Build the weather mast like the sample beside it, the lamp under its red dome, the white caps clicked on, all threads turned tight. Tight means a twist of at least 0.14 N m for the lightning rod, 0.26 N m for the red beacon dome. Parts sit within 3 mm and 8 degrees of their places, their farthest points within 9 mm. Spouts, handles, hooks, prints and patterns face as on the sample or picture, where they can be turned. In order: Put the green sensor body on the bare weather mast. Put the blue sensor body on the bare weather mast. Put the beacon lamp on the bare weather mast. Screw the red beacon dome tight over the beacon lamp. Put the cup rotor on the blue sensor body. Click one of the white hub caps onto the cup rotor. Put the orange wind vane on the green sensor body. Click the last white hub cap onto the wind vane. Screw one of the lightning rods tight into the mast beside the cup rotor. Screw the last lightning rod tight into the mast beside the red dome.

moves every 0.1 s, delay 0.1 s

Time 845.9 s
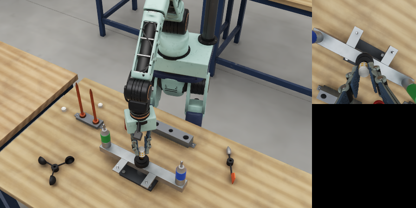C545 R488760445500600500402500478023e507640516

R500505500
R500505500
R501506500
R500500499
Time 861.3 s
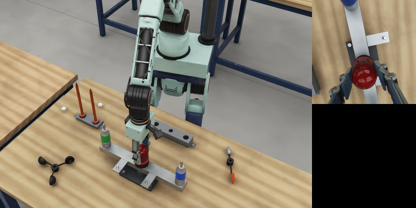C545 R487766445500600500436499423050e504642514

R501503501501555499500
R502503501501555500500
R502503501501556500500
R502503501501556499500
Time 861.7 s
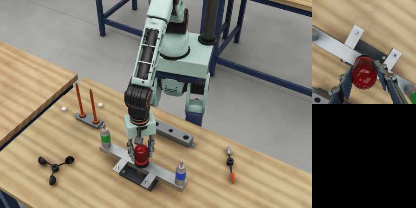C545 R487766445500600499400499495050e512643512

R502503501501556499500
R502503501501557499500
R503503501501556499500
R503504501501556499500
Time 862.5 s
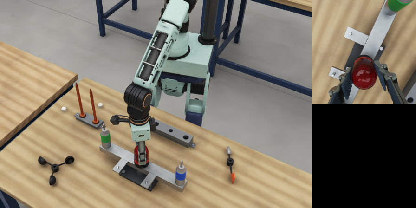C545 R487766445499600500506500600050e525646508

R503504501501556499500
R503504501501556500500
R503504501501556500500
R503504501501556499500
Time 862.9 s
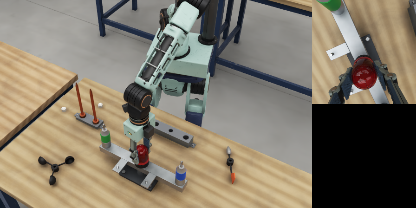C545 R487766445499600499578501562050e533650506

R503505501501555499500
R503505501502556499500
R503505501502554499500
R503504501501542499500
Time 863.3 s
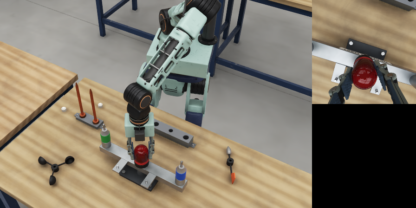C545 R487766445500600500599500486050e540654503

R503504501501529500500
R502504501501515500500
R502504501501505499500
hold
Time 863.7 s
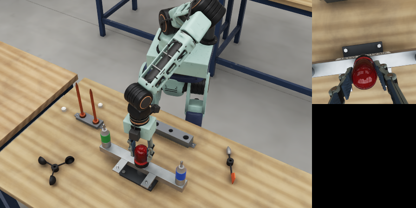C545 R487766445499600500592501460050e542656502

hold
R500500500500500500500
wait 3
R500500500500500500512
hold
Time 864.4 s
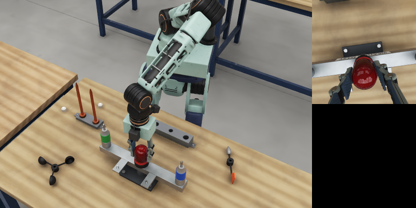C545 R487766445499600500592501460050e542656502

hold
hold
R500501500500496500500
R502503500500486499500
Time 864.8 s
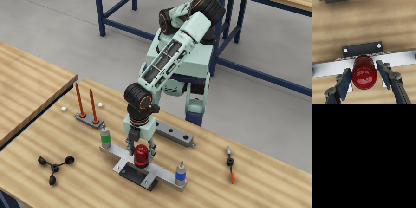C545 R487766445499600500593501462062e542656502

R502503500500473499500
R501501500500459500500
R501500500499449500500
R500500500499446500500
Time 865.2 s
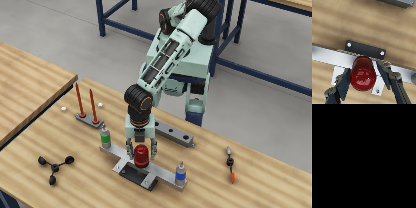C545 R488767445500600500598500519062e537652504

R499500500499445500500
R500500500499444500500
R500499500500445500500
R500499500500445500500
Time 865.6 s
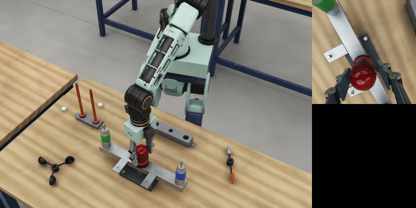C545 R488767445500600500551500586062e529648506

R500500500499445499500
R500500500499445499500e485494504
R500499500500446500500
R501499500500445500500
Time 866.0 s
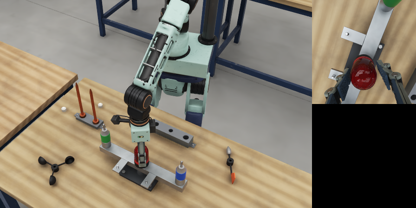C545 R488767445500600500471500596062e523645508

R499500500499445500500
R499500500499445500500
R500500500500445500500
R500500500500446500500
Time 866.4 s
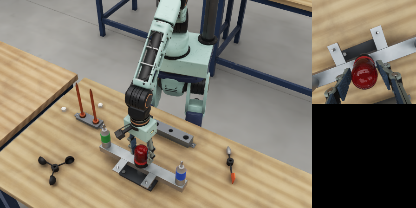C545 R488767445500600500409500542062e515643511

R500500500500445500500
R500500500500445500500
R500500499500446500500
R499499499500445499500
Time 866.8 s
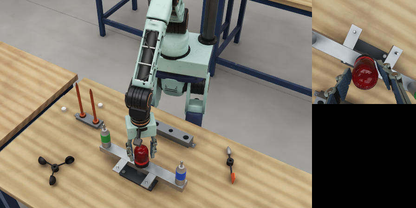C545 R488767445500600500408500461062e508643512

R499499500500445499500
R499500500499445500500
R500500500499450500500
R500500500500461500500
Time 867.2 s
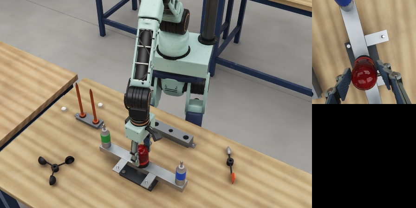C545 R488767445500600500465500406062e500643515

R500500500500475500500
R500500500500489500500
hold
R500500500500500500500
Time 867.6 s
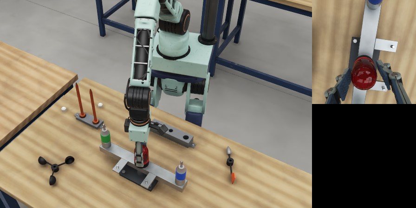C545 R488767445500600500488500401062e498643515

hold
R500500500500500500482
hold
hold
hold
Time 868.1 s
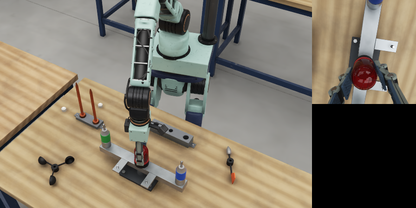C545 R488767445500600500488500401051e498643515

hold
hold
R500501500500504500500
R500501500500514500500
R500501500500528500500
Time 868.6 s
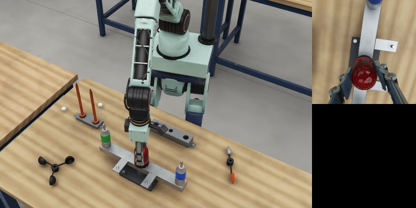C545 R488767445500600500483500402050e499643515

R500501500500542500500
R500501500500551500500e518500495
R501501500500555500500
R501501500501555500500
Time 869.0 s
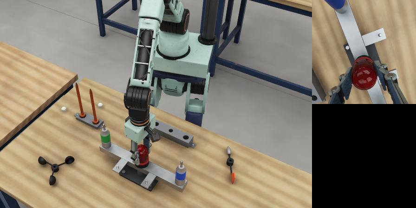C545 R487767445500600500426500433050e506643513

R501501501501555500500
R501502501501555500500
R501502501501555500500
R502502501501555499500
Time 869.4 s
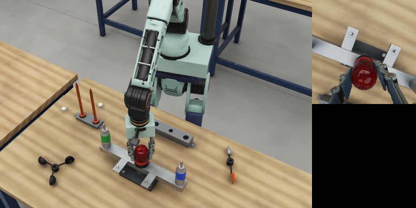C545 R487767445500600500400500510050e513643511

R502502501501555499500
R502502501501550500500
R500500500500482500500
R499500499499461500504
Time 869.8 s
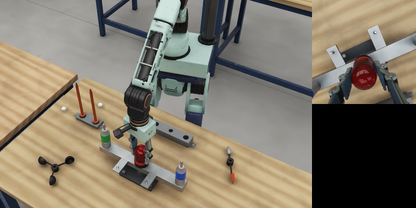C545 R487767445499600500427499569051e516644510

hold
hold
R500499498500499500500
R500500498500503500500
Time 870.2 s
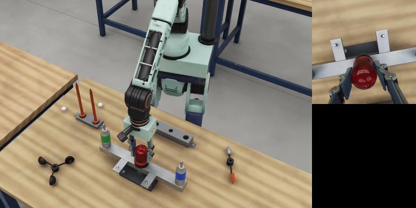C545 R487767445500600500410500544051e515643511

R500500498500511500500
R499500499499517500500
R500500499499520500500
R500500500500516500500
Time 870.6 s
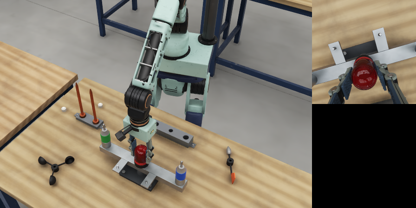C545 R487767445500600500420500560051e516644510

R501500500500508500504
R501500500500503500500
hold
hold
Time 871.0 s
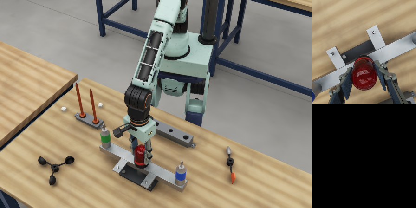C545 R487767445499600499426500568050e517644510

hold
hold
R501500500500501500519
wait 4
R500500500
hold
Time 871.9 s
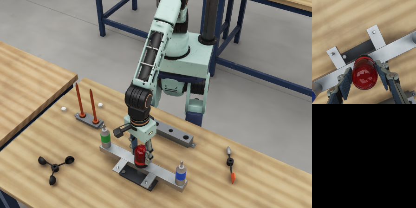C545 R487767445500600499427500568067e517644510

hold
R500497500
R500491500
R500481501500501500500
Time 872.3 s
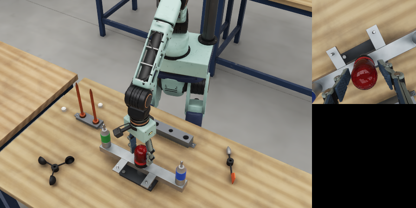C545 R487766445500600500427500568069e517643511

R500469501500503500500
R497461500500503500500
R492462500501503500500
R481470501501504500500
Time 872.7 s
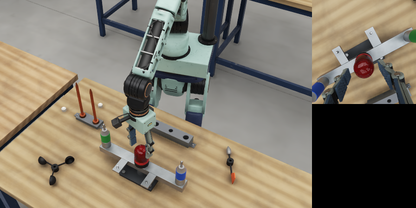C545 R486752445499600499430500571069e518638517

R464481502500504500500
R453492503500504500500
R449501503500504499500
R449507502500505500500
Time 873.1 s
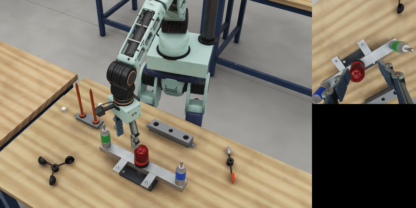C545 R470745446500600500434500575069e510639516

R449510503500505500500
R449512503500504500500
R449514503500504501500
R450516502499505501500
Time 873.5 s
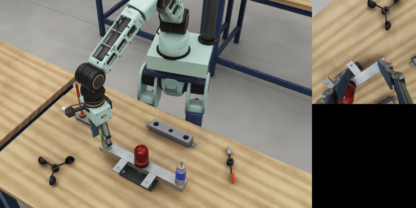C545 R447749448500600500439500579069e498647511

R452518502499505501500
R452520503500504501500
R453522502500504501500
R454525502499505501500
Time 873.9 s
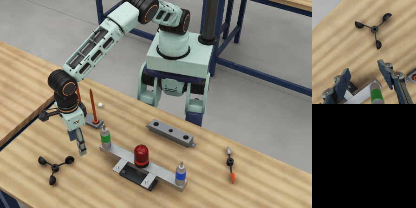C545 R426758449500600501445499583069e484660507

R456528502499505501500
R463530502499504500500
R472533501499504500500
R483529500499503501500
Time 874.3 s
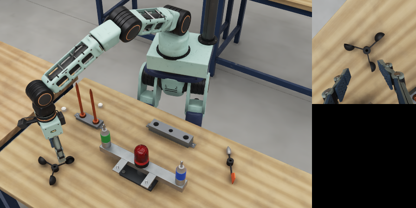C545 R408770450500600500451500587069e471676505

R493521500
R499512500
hold
hold
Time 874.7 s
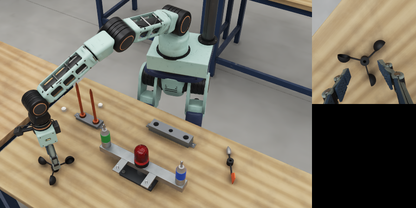C545 R406779451499600500452500588069e470679505

hold
hold
R500503500501501500469
R500507500
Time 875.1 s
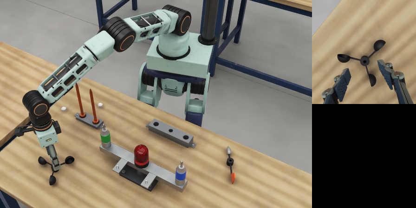C545 R406779451499600500453500588067e470680504

R500514501
R499519502499501500500
R500522502e500510496
R500521501500500500500
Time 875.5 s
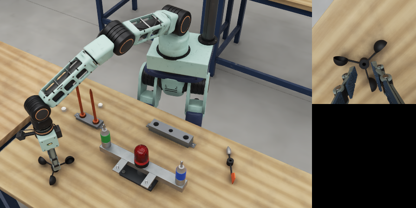C545 R405787451499600500454500589038e469683503

R500515499
R500509500
hold
R500501500
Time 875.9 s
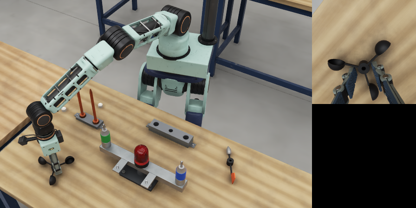C545 R406791451499600500454500589038e469686503

hold
hold
R500500500500500500479
hold
hold
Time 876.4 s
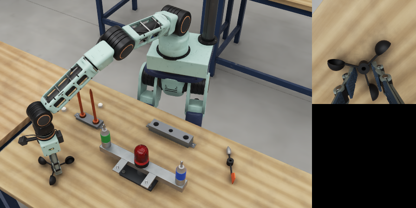C545 R406791451499600500454500589028e469686503

hold
hold
hold
R500499500
R501493500
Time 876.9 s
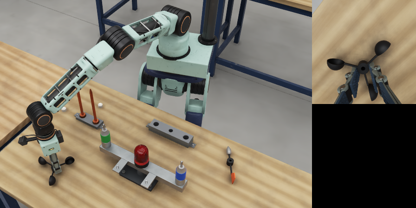C545 R406791451499600500454500589025e469686503

R502485500
R510474498500498500500
R519466496500497500500
R531462494501496500500
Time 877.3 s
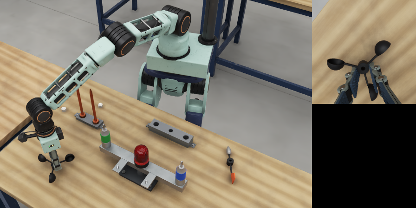C545 R408783450499600499452500588025e473677503

R539463493501495500500
R543466491501495500500
R545469491501496499500
R546472490500496499500
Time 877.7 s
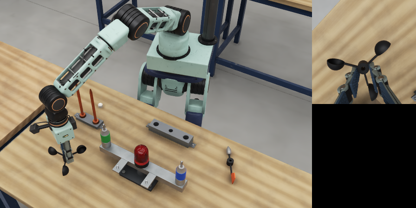C545 R425767447498600500446499584025e487661504

R546474490500496499500
R547475490501495499500
R548476490501495500500
R548478490500496500500
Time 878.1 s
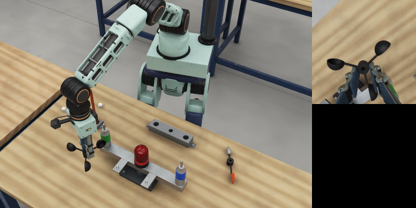C545 R446756442499600500441500580025e500651507

R549478491500496499500
R550479490501496499500
R550481489501496500500e527489505
R550482489500495500500e526490505
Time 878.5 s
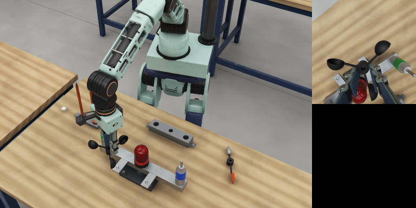C545 R468746437499600500436500577025e511644510

R550482490500495499500
R550483490500496499500
R551485489500496500500
R552487489500496500500
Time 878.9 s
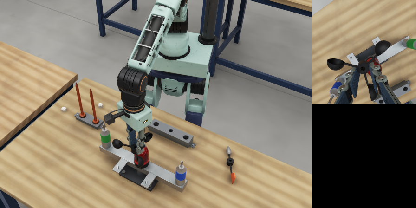C545 R490739433499600499431500572025e521641513

R552489489500495500500
R553493489500495499500
R551498489500496499500
R540507491500497500500
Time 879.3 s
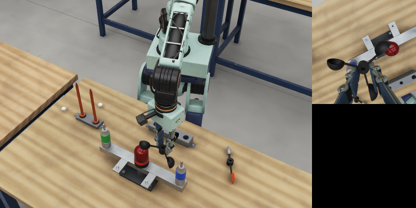C545 R513734428499600499426500567025e529642512

R526515494500497500500
R512516497
R503512499
R500506500
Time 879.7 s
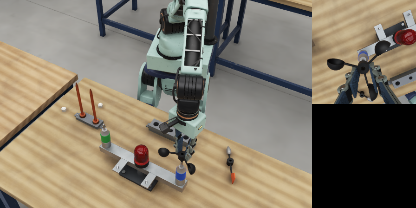C545 R523740425499600500424499565025e532645510

hold
R499500500
hold
hold
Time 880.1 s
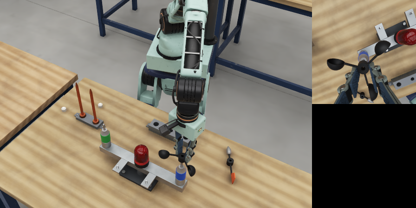C545 R523741425499600499424500565025e532645510

hold
R501501500
R501503500
R501505500
R500505500
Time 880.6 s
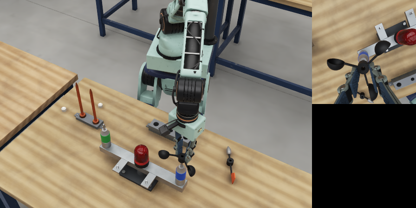C545 R523742425499600499424500565025e532645510

R500505500
R500505500
R500505500
R500505500
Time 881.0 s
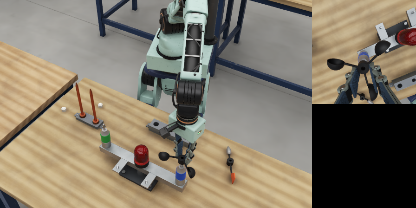C545 R523744425499600499424500565025e532645509

R500505500
R500505500
R500505500
R500505500
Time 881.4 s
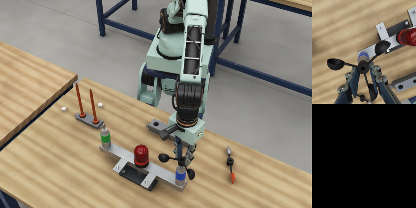C545 R523747425499600499424500565025e532646508

R500505500
R500505500
R500505500
R500505500
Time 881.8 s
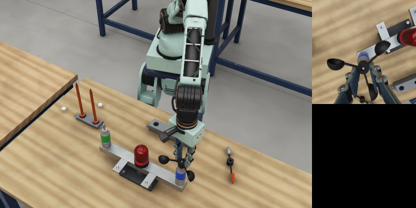C545 R523749425499600499424500565025e532647508

R500505500
R500505500
R500504500
hold
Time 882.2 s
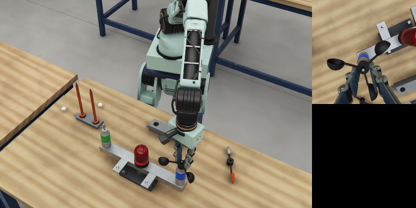C545 R523751425499600499424500565025e532647507

hold
R500501500500500500519
hold
hold
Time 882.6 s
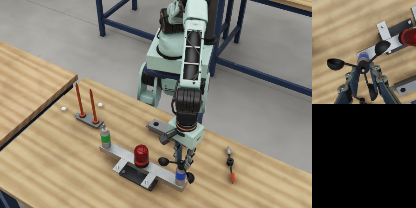C545 R523751425499600499424500565033e532647507

hold
hold
hold
R500496500
R500490500
